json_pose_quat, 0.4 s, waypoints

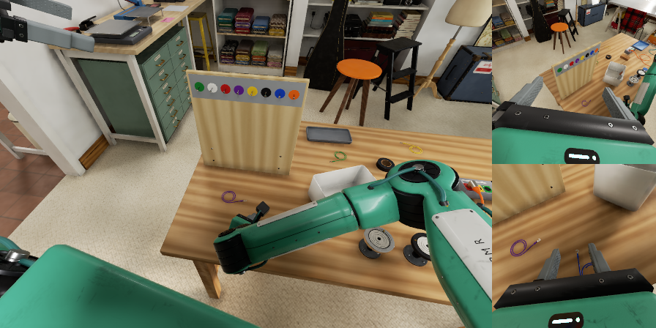R 462 95 75, 76 -12 -64, -16 -99 0, 52. L 417 422 574, 78 -41 -47, -53 -83 -16, 110. Camera 129 30 684, 65 23 -73, 33 -94 0
{"right": {"position": [0.462, 0.095, 0.075], "rotation": [0.032, 0.903, -0.072, 0.423], "gripper": 0.052}, "left": {"position": [0.417, 0.422, 0.574], "rotation": [0.078, 0.812, -0.281, 0.507], "gripper": 0.110}}

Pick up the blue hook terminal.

{"right": {"position": [0.461, 0.096, 0.069], "rotation": [0.032, 0.904, -0.071, 0.421]}, "left": {"position": [0.417, 0.421, 0.574], "rotation": [0.077, 0.811, -0.281, 0.507]}}
